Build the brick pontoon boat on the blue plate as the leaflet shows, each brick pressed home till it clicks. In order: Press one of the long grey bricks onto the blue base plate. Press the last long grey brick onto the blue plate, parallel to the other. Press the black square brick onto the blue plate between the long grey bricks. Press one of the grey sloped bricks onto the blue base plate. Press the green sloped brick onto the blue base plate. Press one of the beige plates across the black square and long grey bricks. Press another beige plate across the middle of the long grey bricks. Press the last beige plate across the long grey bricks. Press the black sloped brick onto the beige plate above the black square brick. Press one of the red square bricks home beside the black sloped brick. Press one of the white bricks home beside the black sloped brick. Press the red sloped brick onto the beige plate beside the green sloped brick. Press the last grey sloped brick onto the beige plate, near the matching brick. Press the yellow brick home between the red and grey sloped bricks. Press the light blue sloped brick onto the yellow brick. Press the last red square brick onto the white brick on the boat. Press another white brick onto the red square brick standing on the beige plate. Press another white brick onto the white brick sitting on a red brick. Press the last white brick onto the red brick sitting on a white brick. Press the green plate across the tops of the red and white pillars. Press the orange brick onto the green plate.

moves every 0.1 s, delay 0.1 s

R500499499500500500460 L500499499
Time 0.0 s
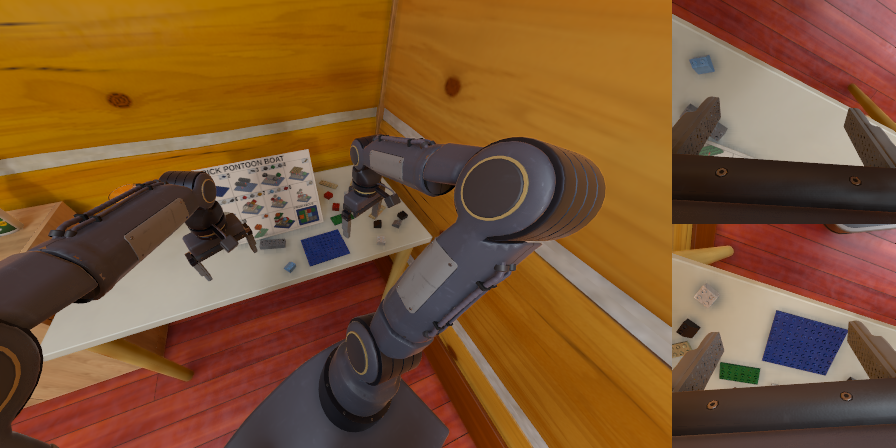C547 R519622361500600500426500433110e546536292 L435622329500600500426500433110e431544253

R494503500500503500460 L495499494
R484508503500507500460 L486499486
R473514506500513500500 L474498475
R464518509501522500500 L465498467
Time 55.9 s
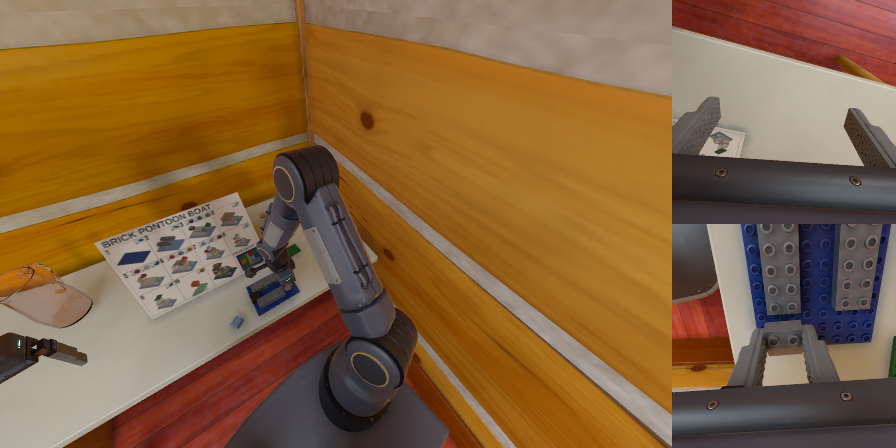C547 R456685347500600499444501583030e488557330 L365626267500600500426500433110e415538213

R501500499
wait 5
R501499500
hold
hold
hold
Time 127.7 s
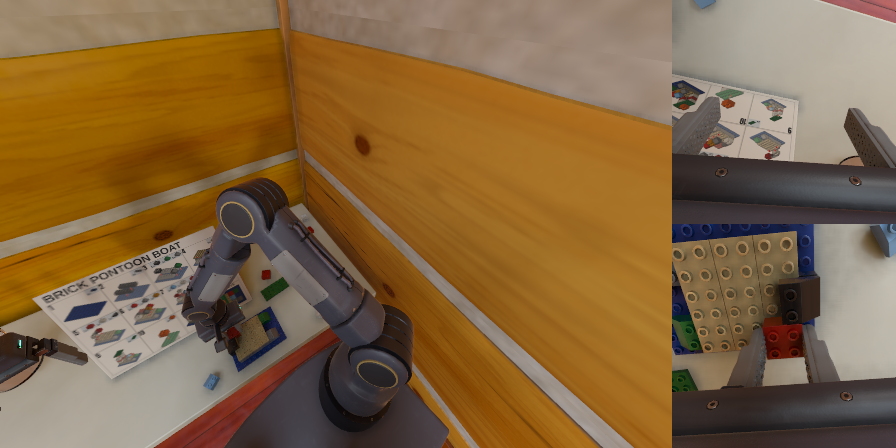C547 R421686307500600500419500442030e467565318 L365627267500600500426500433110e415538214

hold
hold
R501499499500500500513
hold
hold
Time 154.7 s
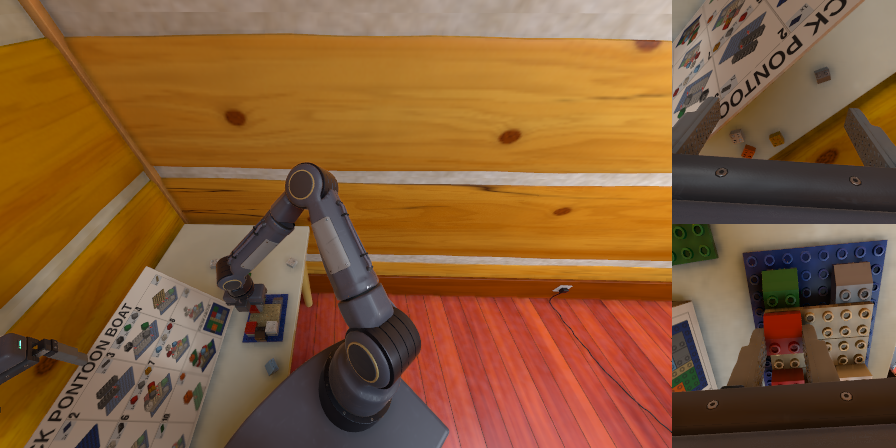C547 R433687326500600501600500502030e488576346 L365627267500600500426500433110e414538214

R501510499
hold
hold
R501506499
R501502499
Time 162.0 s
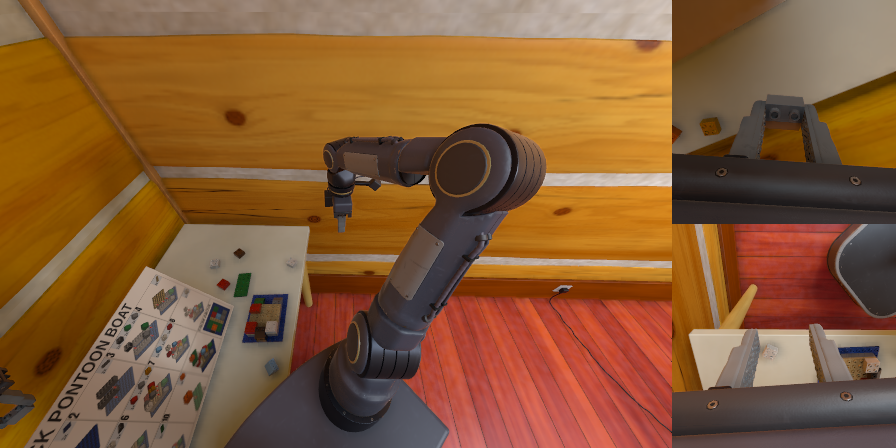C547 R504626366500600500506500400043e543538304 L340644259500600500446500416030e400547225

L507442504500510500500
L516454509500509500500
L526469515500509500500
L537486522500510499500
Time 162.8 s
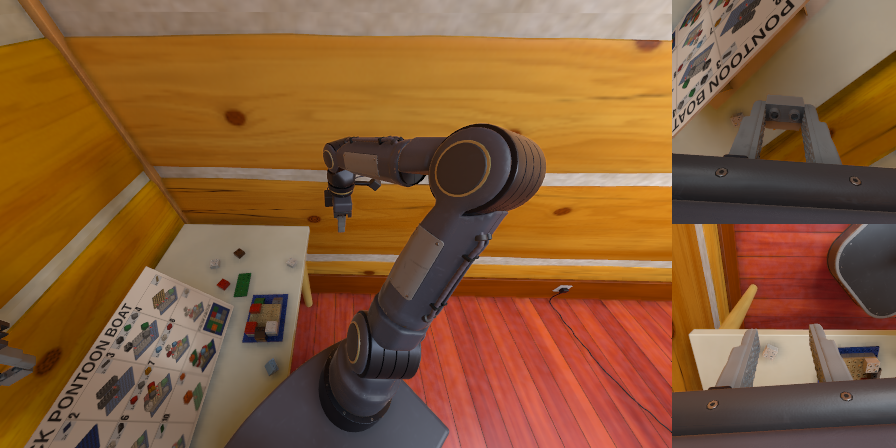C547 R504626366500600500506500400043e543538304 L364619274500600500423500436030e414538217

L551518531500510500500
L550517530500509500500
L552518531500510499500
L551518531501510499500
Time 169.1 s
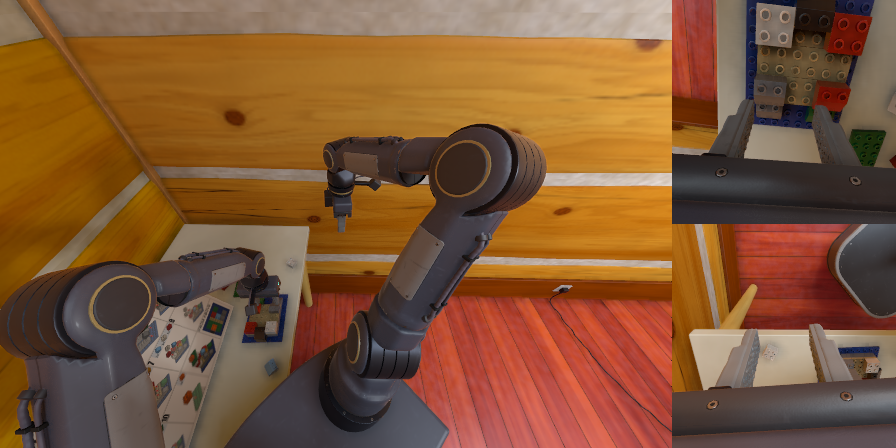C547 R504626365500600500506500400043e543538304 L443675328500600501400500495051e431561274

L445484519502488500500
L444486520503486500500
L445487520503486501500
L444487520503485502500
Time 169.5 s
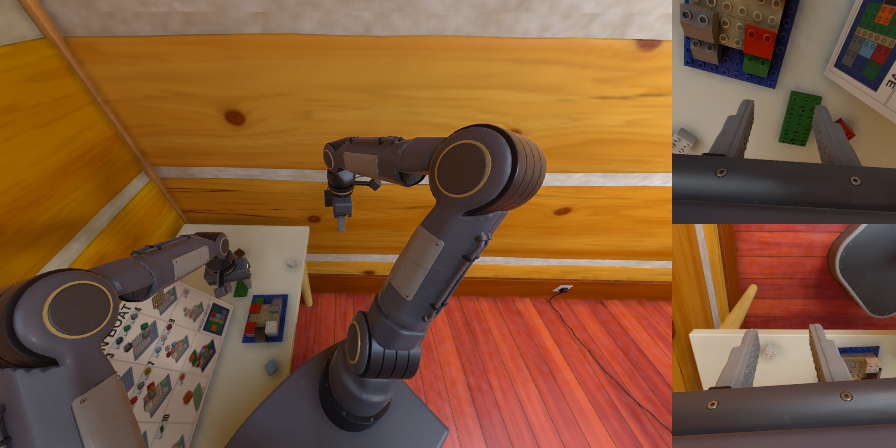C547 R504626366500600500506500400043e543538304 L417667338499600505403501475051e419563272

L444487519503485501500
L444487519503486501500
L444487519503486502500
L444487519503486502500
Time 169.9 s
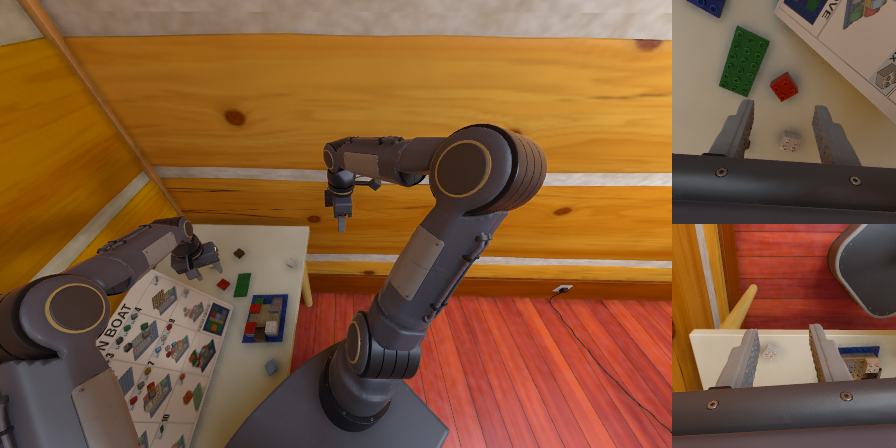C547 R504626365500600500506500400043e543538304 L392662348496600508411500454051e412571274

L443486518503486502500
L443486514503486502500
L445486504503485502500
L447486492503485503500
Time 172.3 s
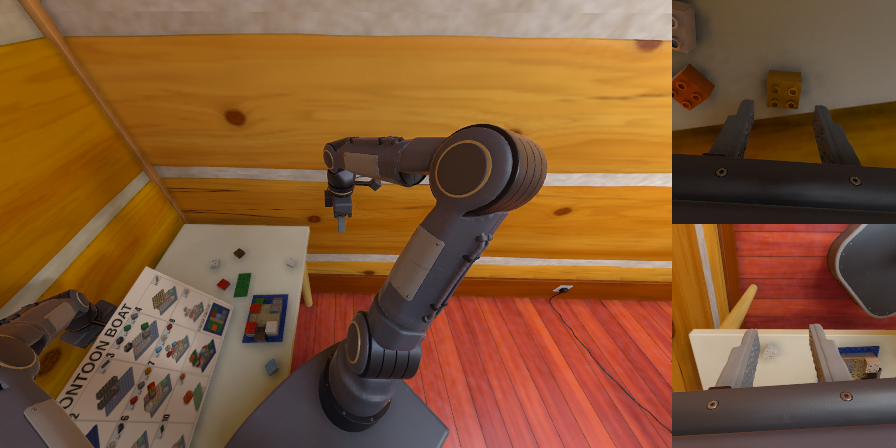C547 R504626365500600500506500400043e543538304 L326687309477597508469500405051e386583261

hold
hold
L501499500
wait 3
L500507499500499500500
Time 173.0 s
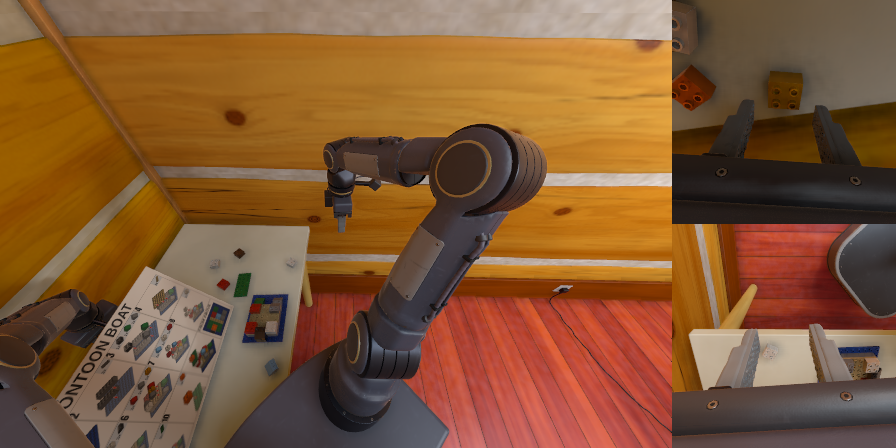C547 R504626365500600500506500400043e543538304 L327687309477597508469500405051e386583261

L500515499
L500517499500499500500
L499513499
L500508499
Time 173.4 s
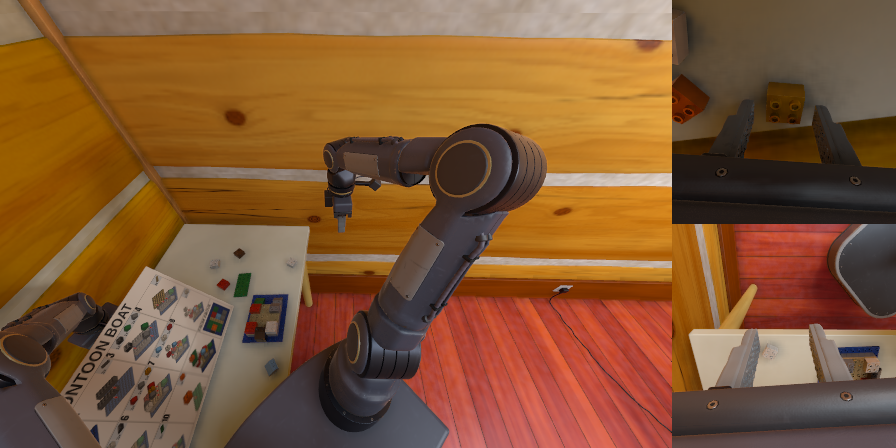C547 R504626365500600500506500400043e543538304 L326693309477597507470500405051e386587262

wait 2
L501499499500500500460
L500499499500500500460
L500499499500500500460
hold
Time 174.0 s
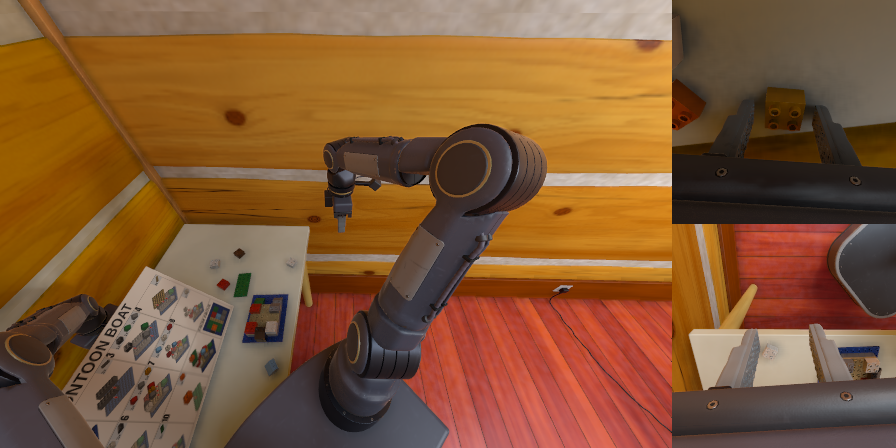C547 R504626365500600500506500400043e543538304 L326694309477597507470500405051e385588263

hold
L501499499500500500462
hold
hold
hold
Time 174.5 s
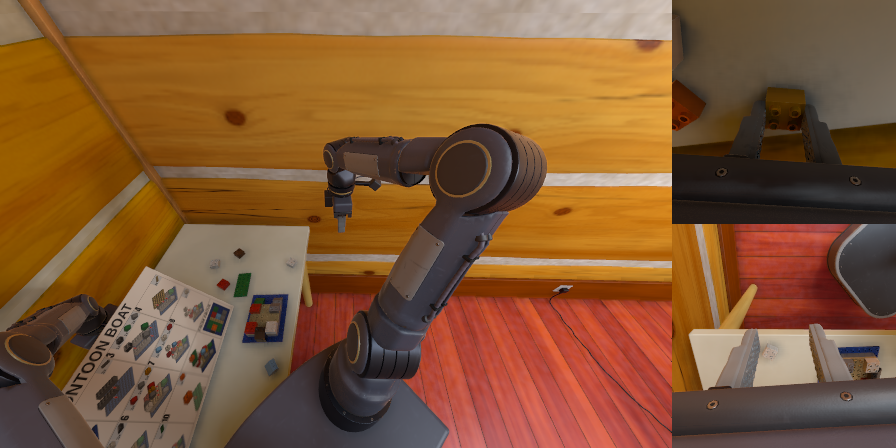C547 R504626365500600500506500400043e543538304 L326694309477597507470500405030e385588263

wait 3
L500487500
L500472500
L500456499
L501447499
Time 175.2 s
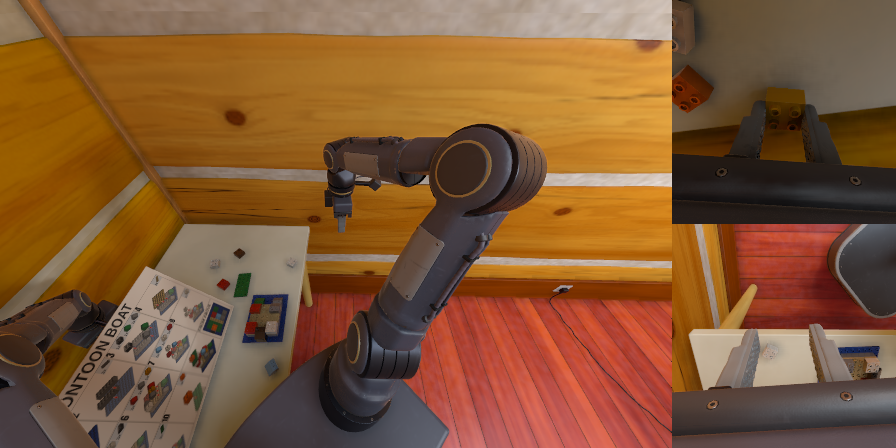C547 R504626365500600500506500400043e543538304 L326686309477597507470500405030e386585262

L502441502
L504442506
L508450514500499500500
L513458525501498501500
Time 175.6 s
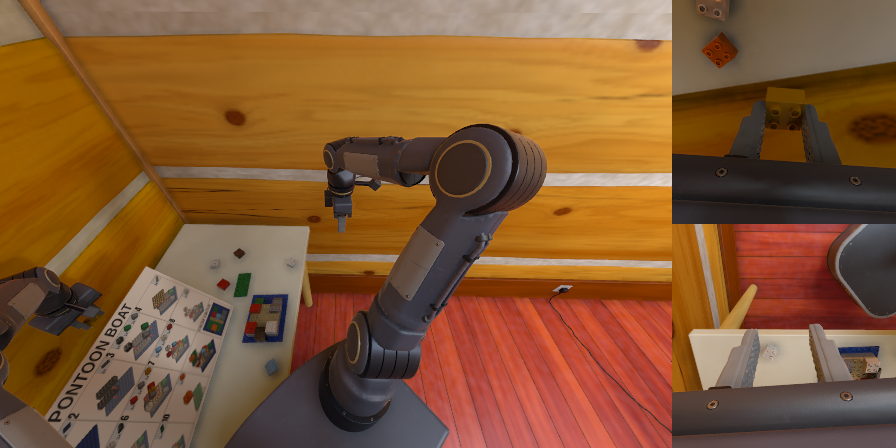C547 R504626365500600500506500400043e543538304 L327662311477597507470500405030e391572258

L519472536500497501500
L523485544500497501500
L526495552500497501500
L527502553501497502500
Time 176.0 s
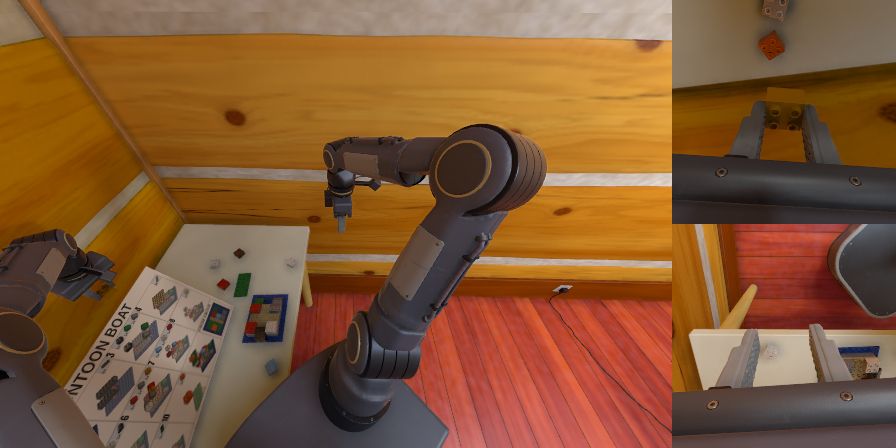C547 R504626365500600500506500400043e543538304 L336651328475597506474500403030e398571264

L530505552501497502500
L533505548501496502500
L539506538501496502500
L545507526501497501500
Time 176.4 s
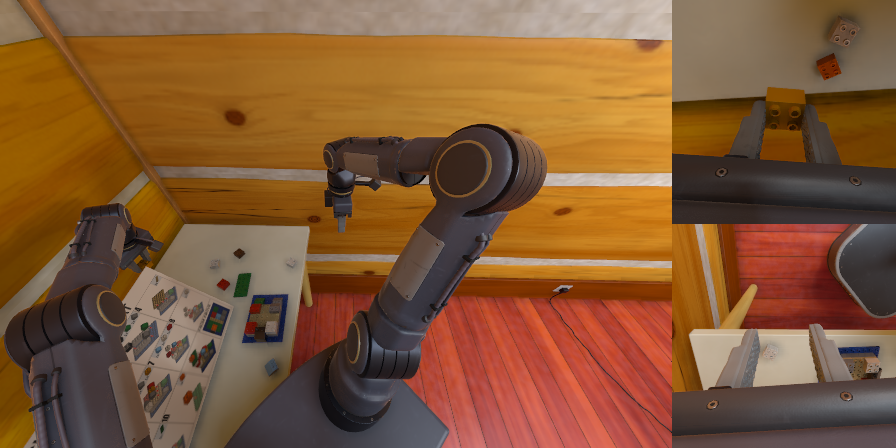C547 R504626365500600500506500400043e543538303 L352654351472596505480499402030e408586281

L551506511501497501500
L555507497501497501500
L558506486500496502500
L557507479500496502500
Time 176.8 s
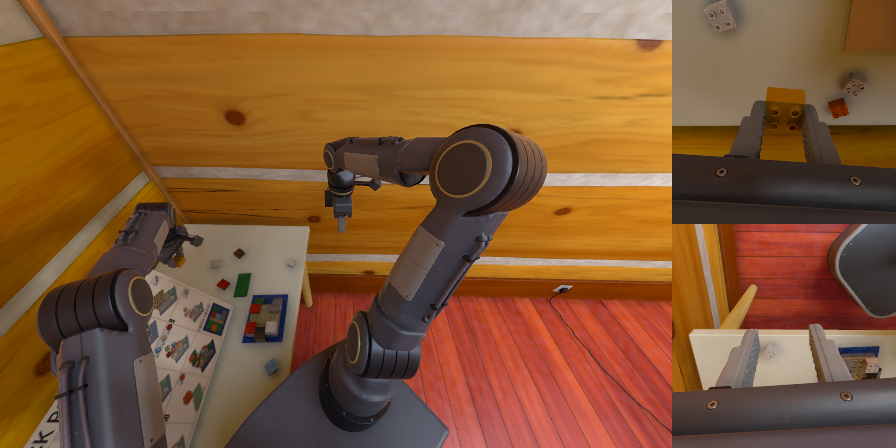C547 R504626365500600500506500400043e543538304 L376657352469595505485500401030e423574281

L557507476500496501500
L557507476500497501500e533476490
L556507476499497501500e534481491
L557507476499496501500e537485492
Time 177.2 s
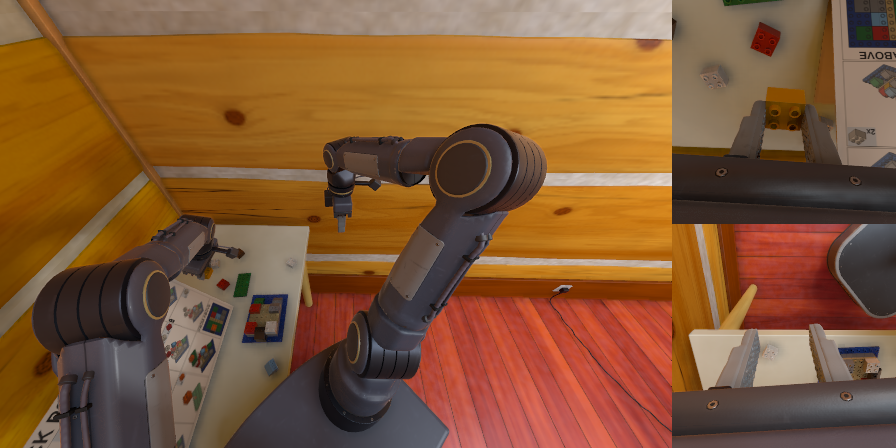C547 R504626365500600500506500400043e543538304 L397660344467594504490500401030e434564278

L558507476500496501500
L557508477500496501500
L557511477500496501500
L552516479500497501500
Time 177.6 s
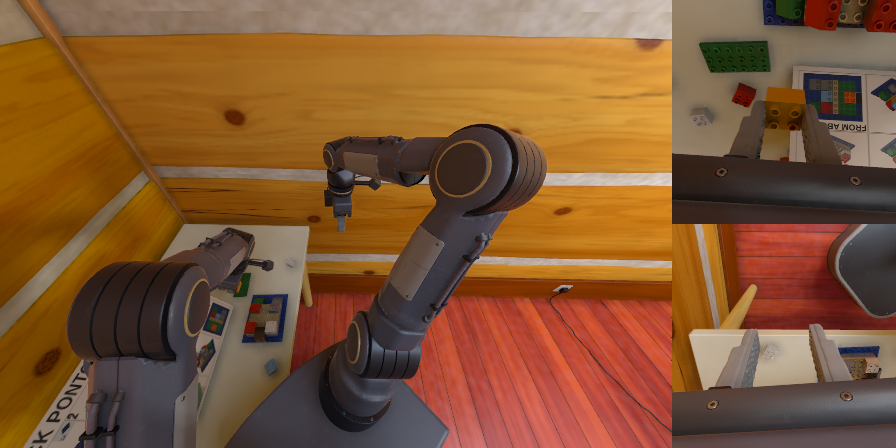C547 R504626365500600500506500400043e543538304 L423664334465594502496500400030e451558274

L541522483500497501500
L530527487500497501500
L517525492
L507518496500499500500
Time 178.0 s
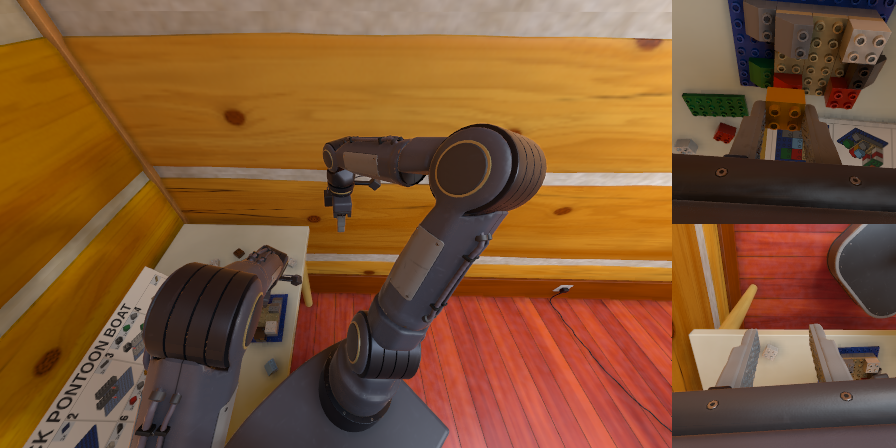C547 R504626365500600500506500400043e542538304 L439674327463593500500500400030e466561273

L502510498
L501504499
hold
hold
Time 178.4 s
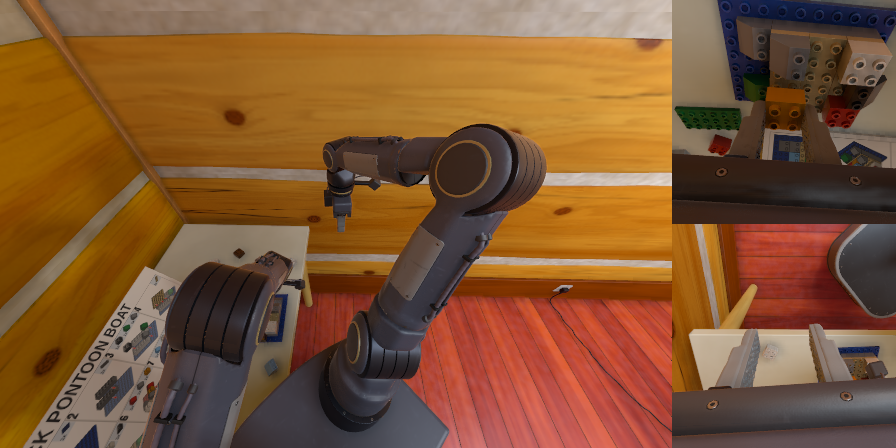C547 R504626365500600500506500400043e543538304 L440678327463593500501500400030e468564275

hold
L499502499
L499506499
L500506499
L500504499
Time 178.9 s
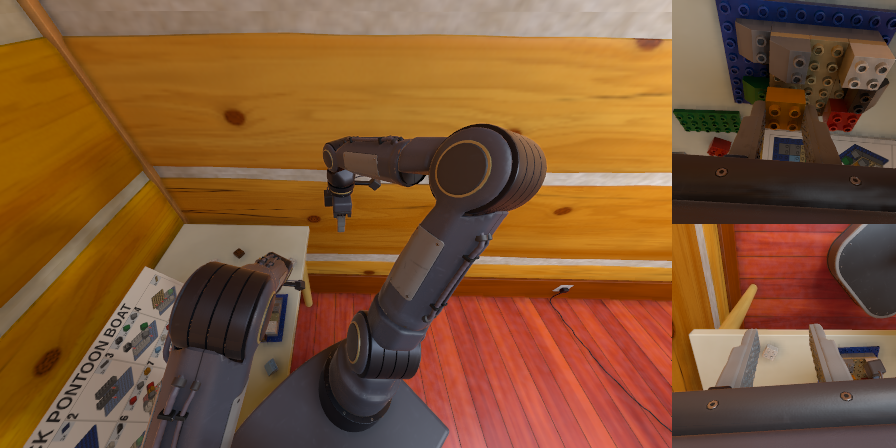C547 R504626365500600500506500400043e543538304 L440680327463593500501500400030e468565276

L501503499
L501502499500500499500
L501501499500500497500
L501501499500500495500
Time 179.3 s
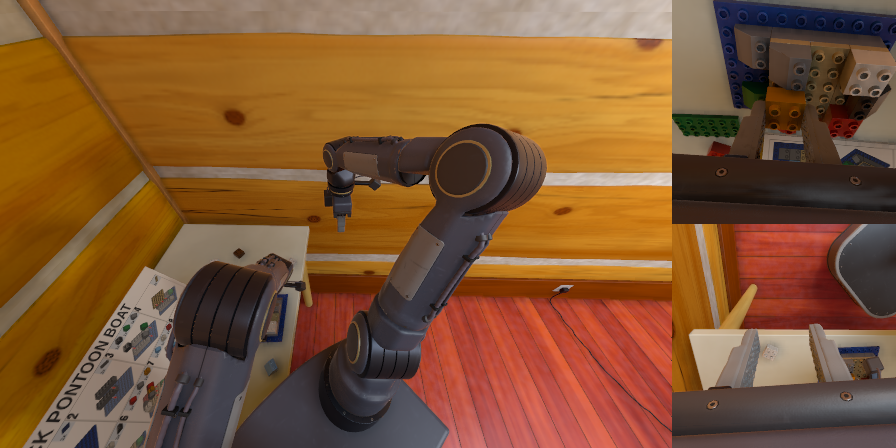C547 R504626365500600500506500400043e542538304 L440681327465593500501500400030e467566277

L501503498500500493500
L500504498500500492500
L499504499500500494500
L498504499501500496500
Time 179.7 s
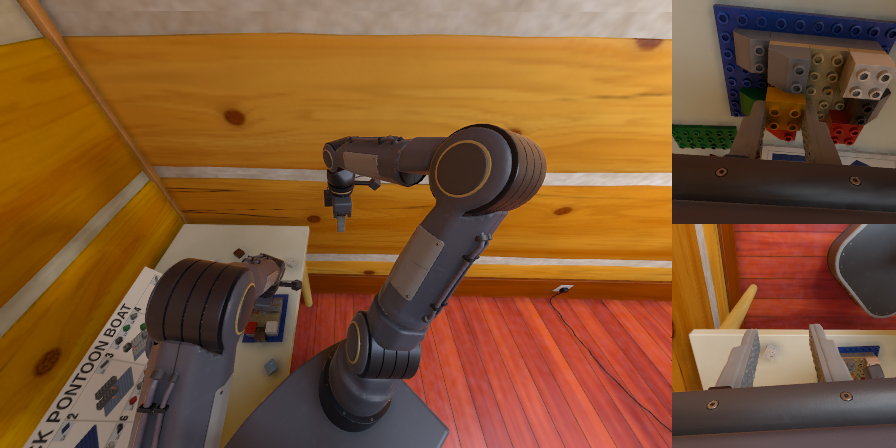C547 R504626365500600500506500400043e543538304 L440683327473596499501499400030e461565278

L499504499
L499504499500500499500
L500504499
L500504499
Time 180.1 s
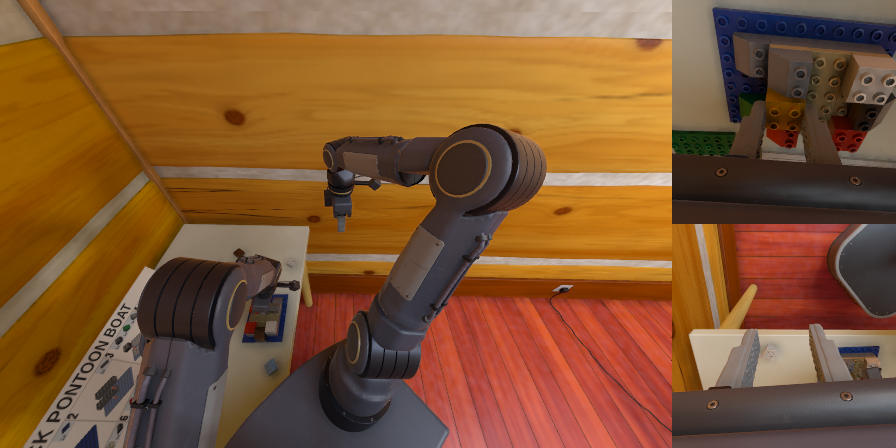C547 R504626365500600500506500400043e543538304 L440685327476597499501500400030e458565279

L499505499
L499508499
L499510499
L498509499
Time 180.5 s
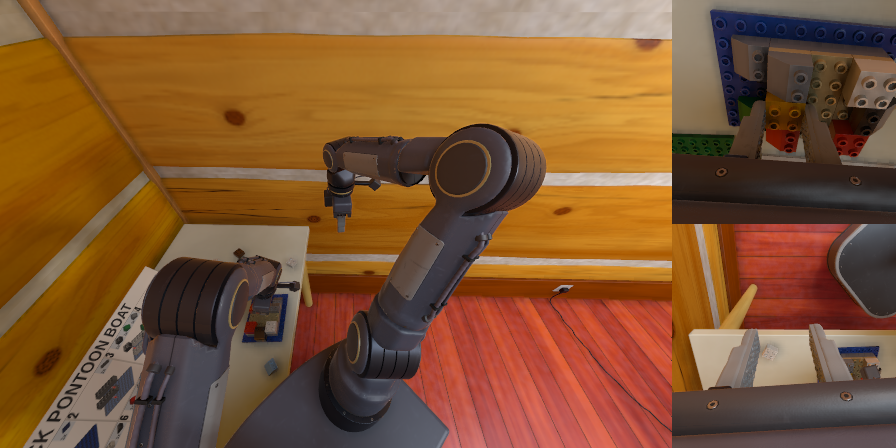C547 R504626366500600500506500400043e542538304 L440686327476597500501500400030e458567280

L498510499
L498509499
L499505499
L499501499
hold
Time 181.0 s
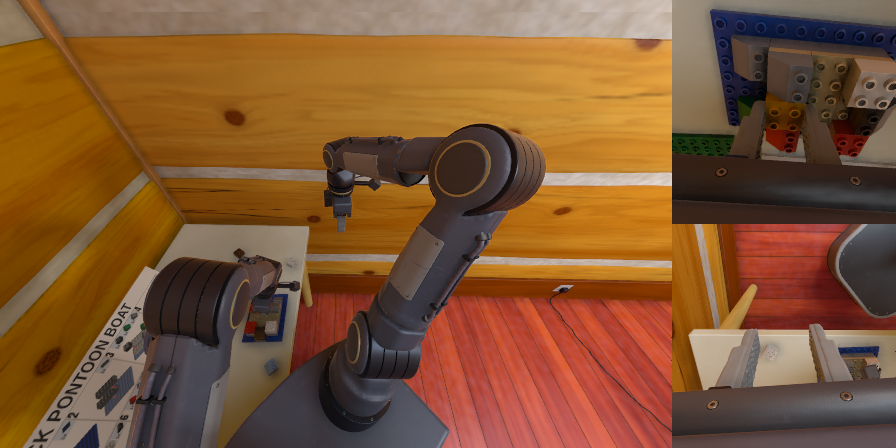C547 R504626366500600500506500400043e542538304 L440686327476597499501500400030e459566280

L499500499
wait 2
L500500498500500500513
L500499498
hold
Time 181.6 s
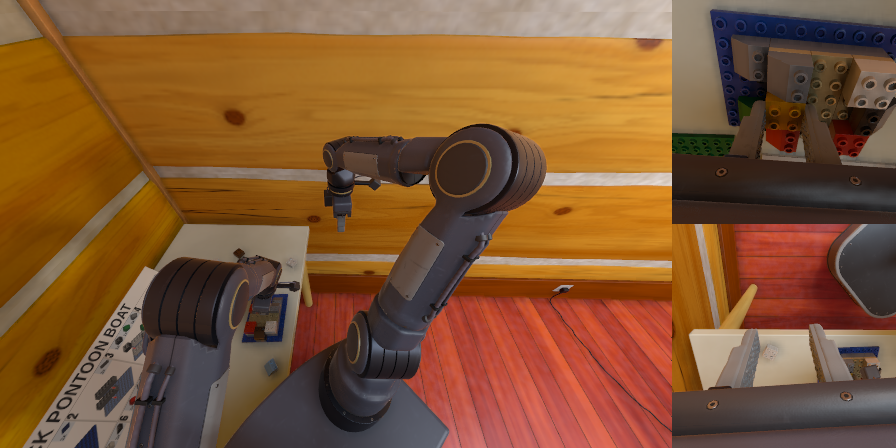C547 R504626365500600500506500400043e543538304 L440686327476597500501500400030e459566280

L500499499
hold
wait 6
L500500498
hold
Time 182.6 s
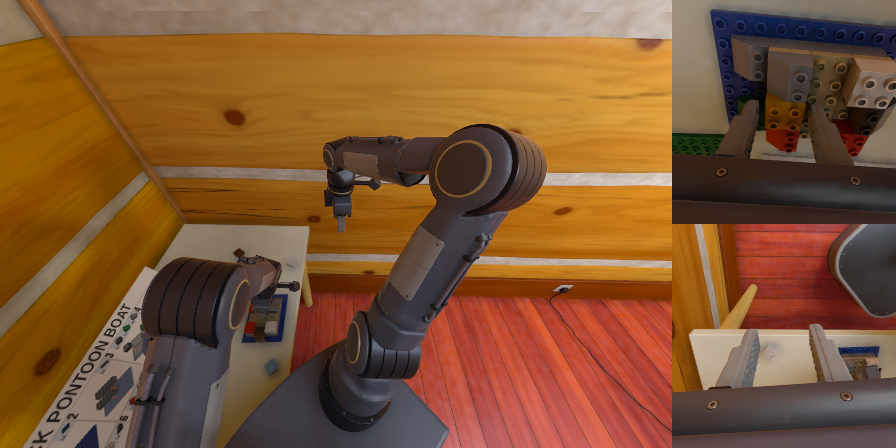C547 R504626365500600500506500400043e543538304 L440686327476597499501500400043e459566280

hold
hold
L500489499500500500508
L500479498500501500500
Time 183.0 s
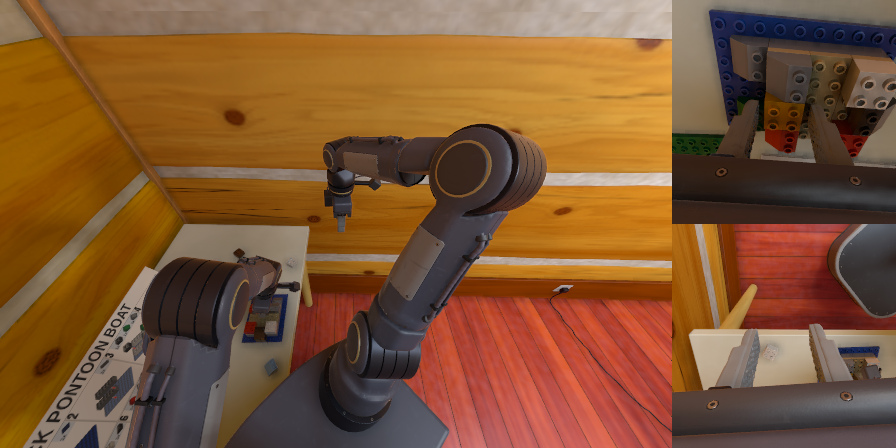C547 R504626365500600500506500400043e543538304 L440684326476597499501499400043e459565279

L501478494500505499500
L503482488500511499500
L505488483500522498500
L507494480500531497500
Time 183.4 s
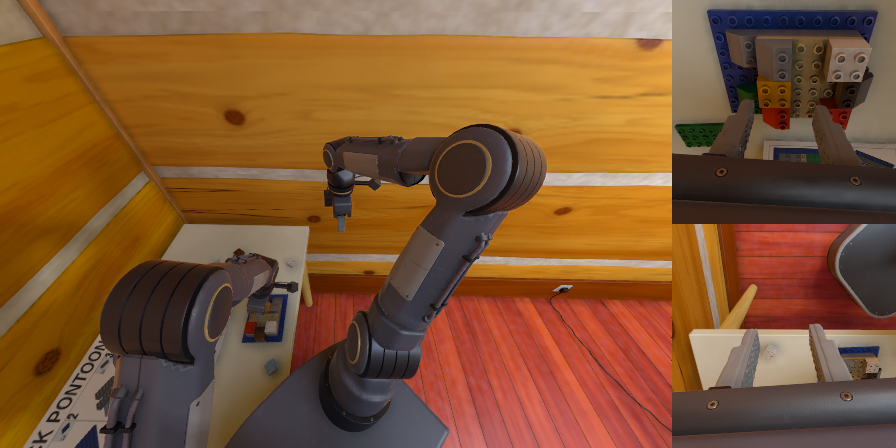C547 R504626365500600500506500400043e543538304 L441677322478597504482500402051e456557272

L507498480499536497500
L507499479498539497500
L508500478498540497500
L508501479497539497500
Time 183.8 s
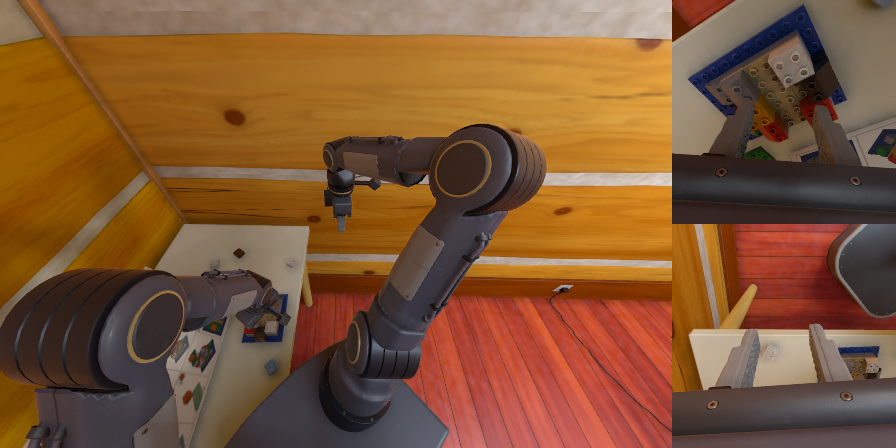C547 R504626365500600500506500400043e543538304 L444676313487598512432500427051e446551267

L508502478496540497500
L507503477496541498500e466499494
L507503478497539499500
L507503477496540499500
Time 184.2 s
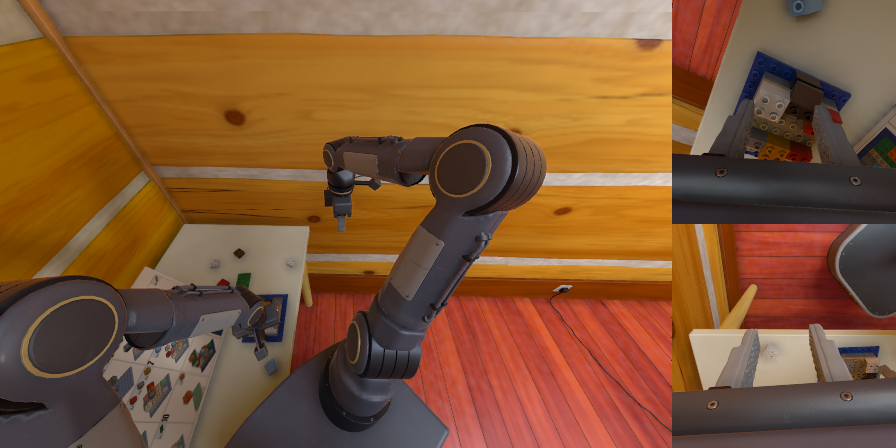C547 R504626366500600500506500400043e543538304 L447678304497599511402499479051e433550264

L507504477496540499500
L506505477496539500500
L506506477496540501500
L506507478496540502500
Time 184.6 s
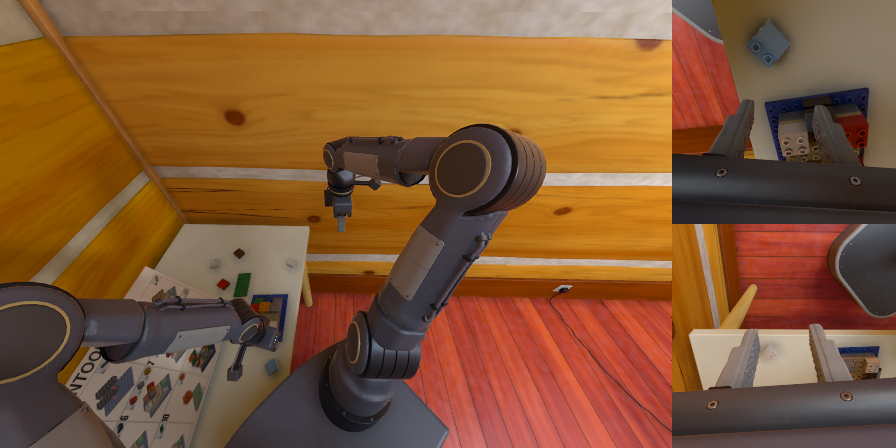C547 R504626366500600500506500400043e543538304 L450680296502600506405500531051e426552263

L505508478497537502500
L504510480498533502500
L504513484498525501500
L503514489499515501500
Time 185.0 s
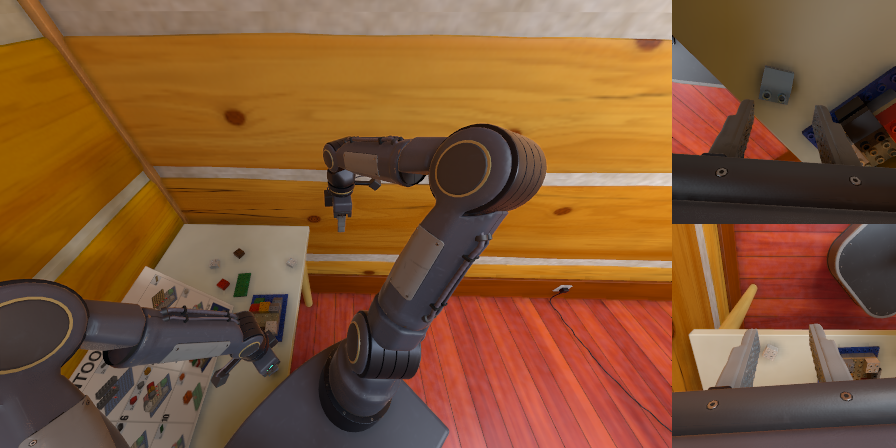C547 R504626366500600500506500400043e543538304 L452684288501600501434500575051e423555265

L501508494500507500500
L500502498500502500500
hold
L500500499
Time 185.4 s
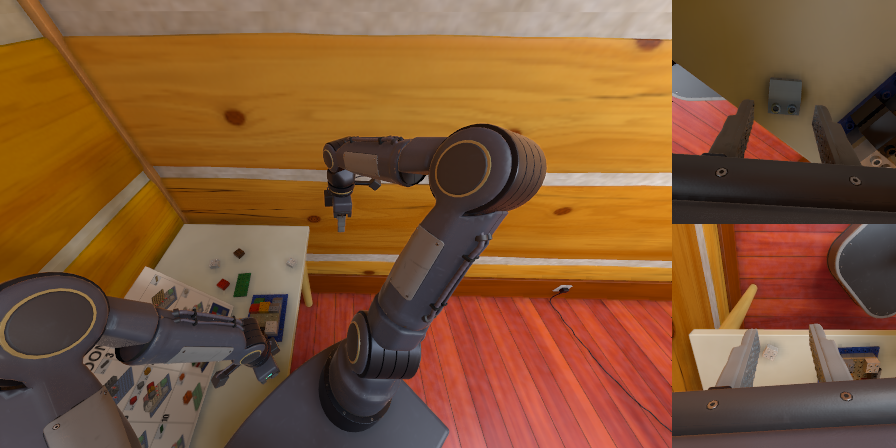C547 R504626366500600500506500400043e543538304 L452687286500600500442500581051e425557269

L500501499
L500508499
L500515500
L501517500
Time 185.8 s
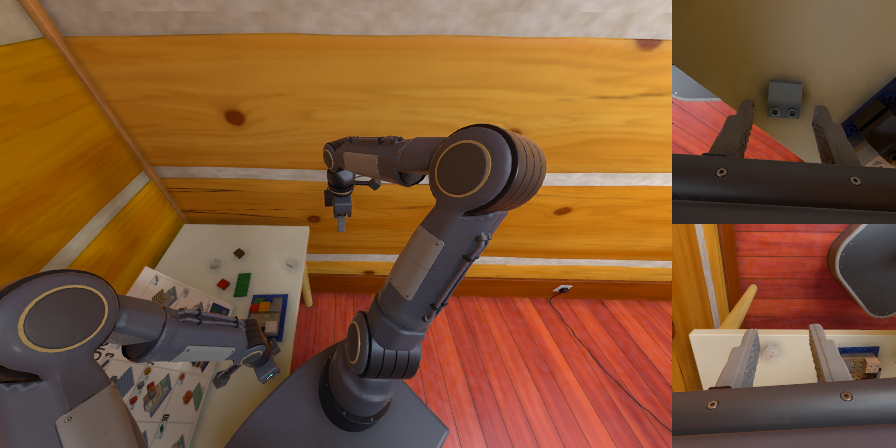C547 R504626366500600500506500400043e543538304 L452689286500600500442500581051e426558270

L500514499
L500508498
hold
hold
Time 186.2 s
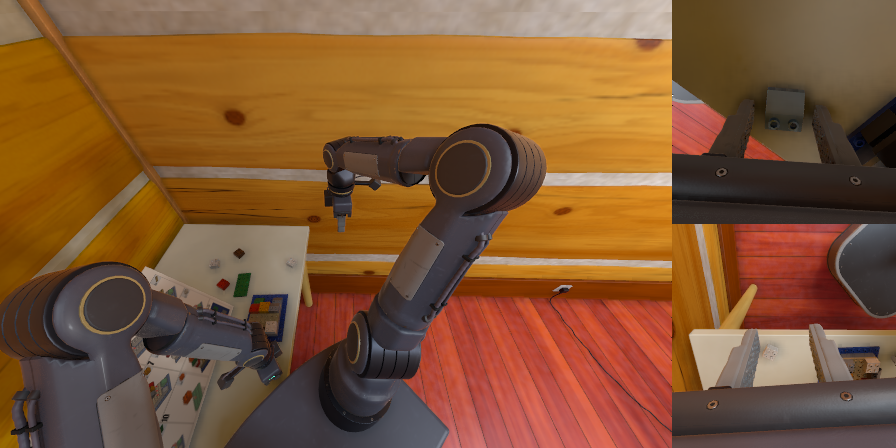C547 R504626366500600500506500400043e543538304 L453695286500600500441500581051e430561275

L500499499500500500460
L500500499500500500460
L500500500500500500460
hold
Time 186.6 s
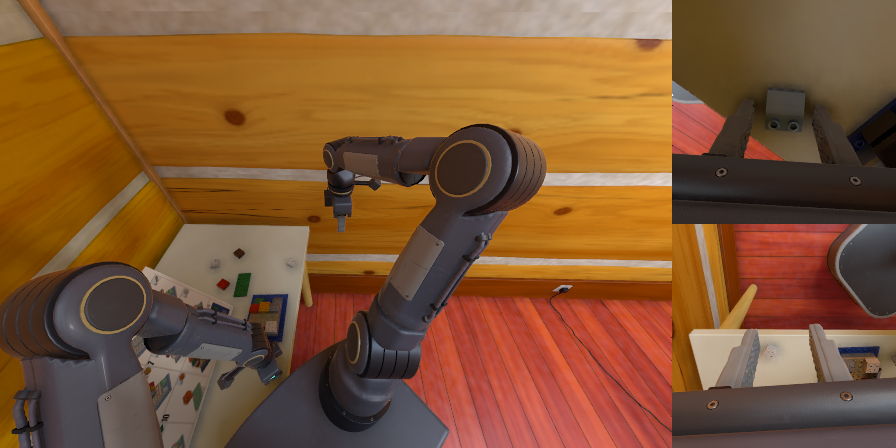C547 R504626366500600500506500400043e543538304 L453695286500600500441500581051e430562275

hold
hold
hold
L500499498500500500460
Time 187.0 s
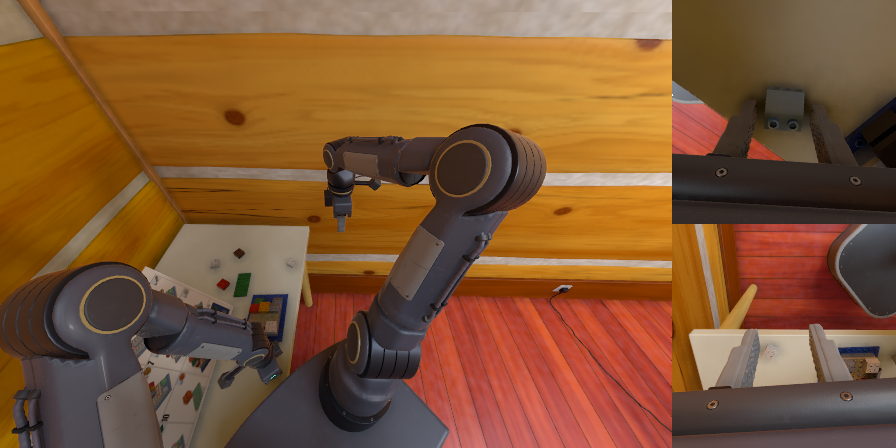C547 R504626366500600500506500400043e543538304 L453695286500600500441500581040e430562275

L500499498500500500467
hold
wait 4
L499490499501501500500
L499479500501504500500
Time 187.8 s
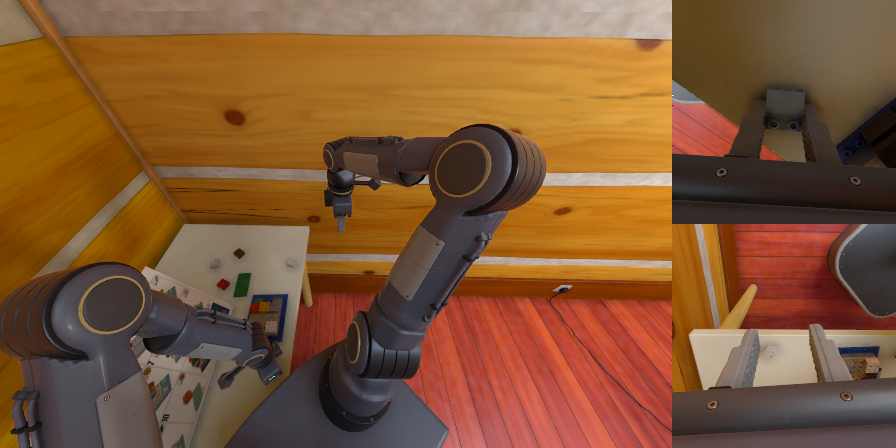C547 R504626366500600500506500400043e543538304 L453694286500600500441501581030e430562275

L499473502500510500500
L499473504500517500500
L497474508500526500500
L496476512500534500500
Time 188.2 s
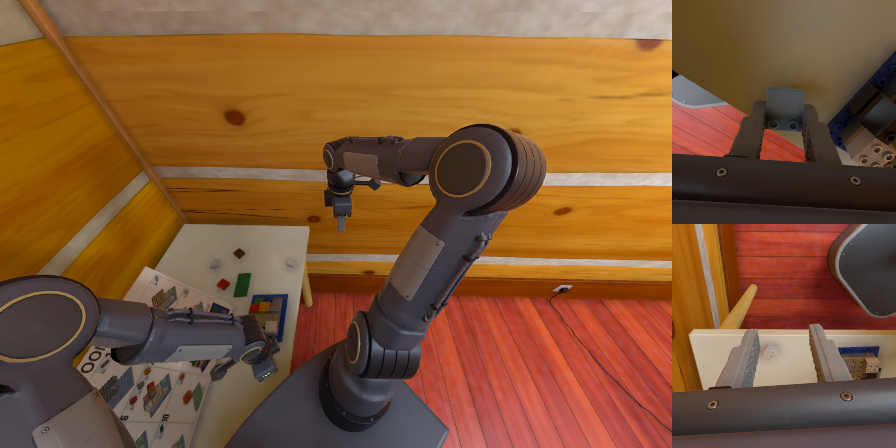C547 R504626366500600500506500400043e543538304 L452683288500600500458500591030e418556265

L495479516500537500500
L494482520500538500500
L493487522500538500500
L492491524500538500500
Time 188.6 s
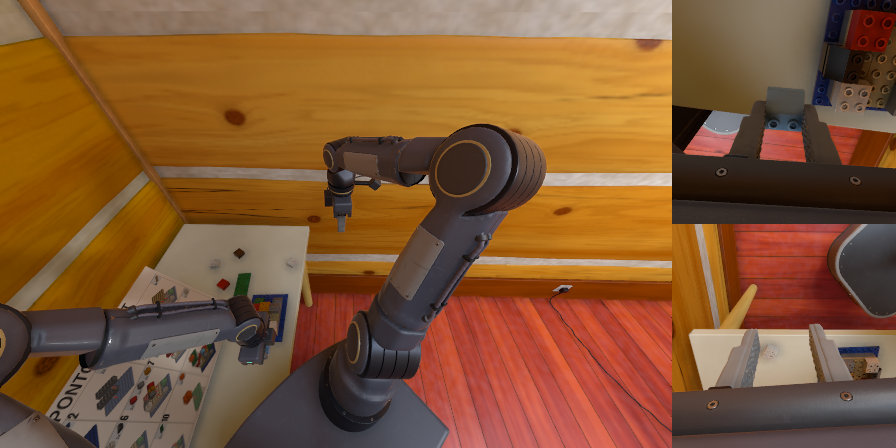C547 R504626366500600500506500400043e543538304 L450675294500600500505500600030e410558261

L492494525501537500500
L492496526501538500500
L492499526501539500500
L492501526500539500500
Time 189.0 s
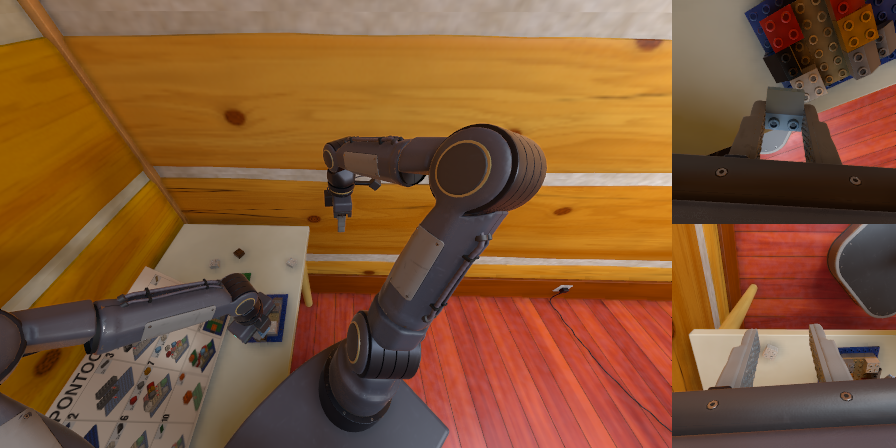C547 R504626366500600500506500400043e543538304 L446672307500600500564500577030e402567264

L491502525500538500500
L491503526501538500500
L492505525501535500500e492524511
L493508523501530500500
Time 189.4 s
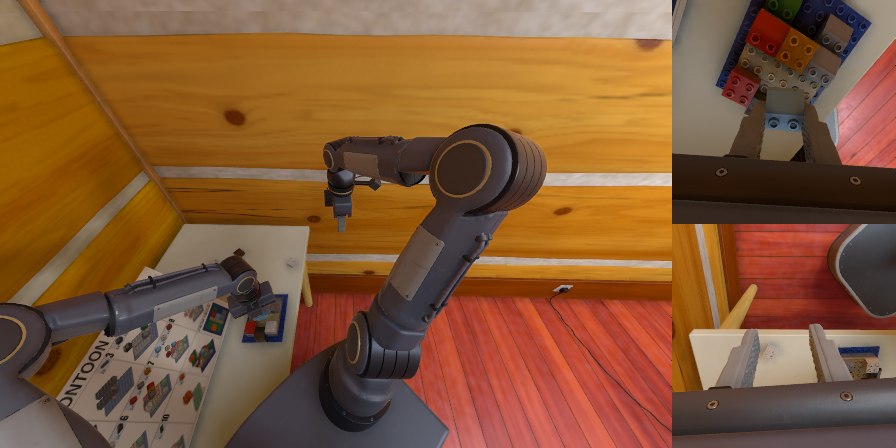C547 R504626365500600500506500400043e543538304 L443673319500600499595500531030e398576269

L495511516501522500500
L497511509501514500500
L499507504
L499503501500502500500
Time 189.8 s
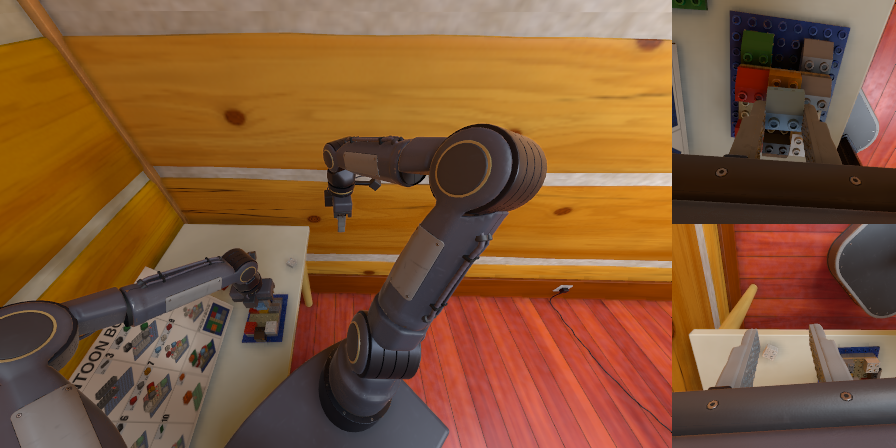C547 R504626365500600500506500400043e543538304 L441678325500600500600500502030e397582272

hold
hold
hold
L500501499
L500504499501500500500
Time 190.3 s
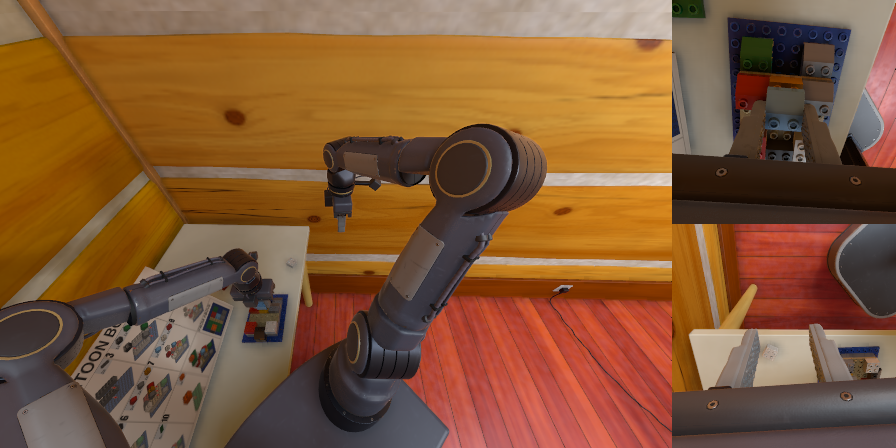C547 R504626365500600500506500400043e543538304 L441679325500600500600500501030e397583272

L500505499
L500504498
L500504498
L500504499
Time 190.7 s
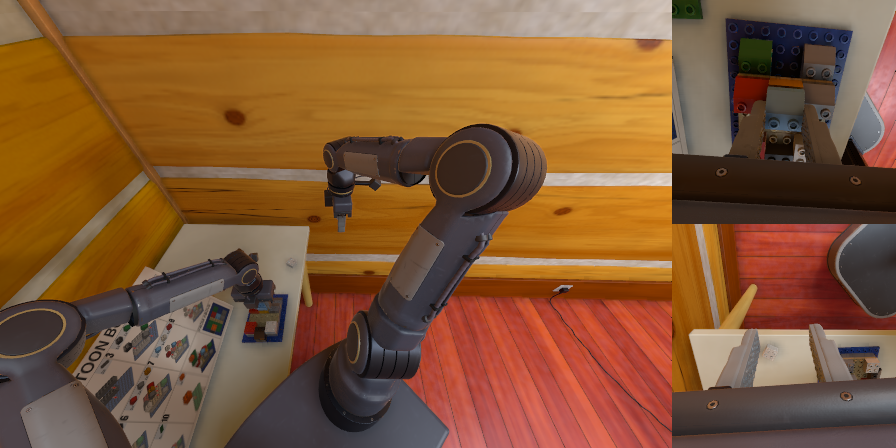C547 R504626365500600500506500400043e543538304 L441680326500600500600500501030e397583272

L500505499
L500508499
L500509499
L500510499
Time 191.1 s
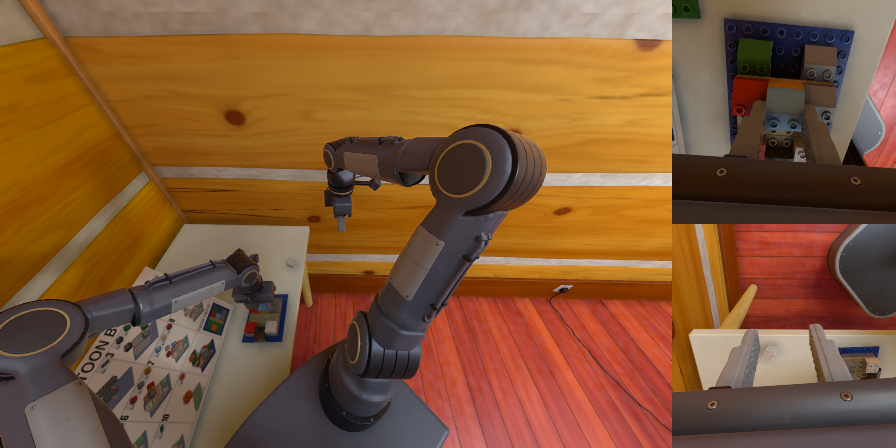C547 R504626366500600500506500400043e543538304 L441682326500600500600500501030e397584273

hold
hold
L500505499
L500501499
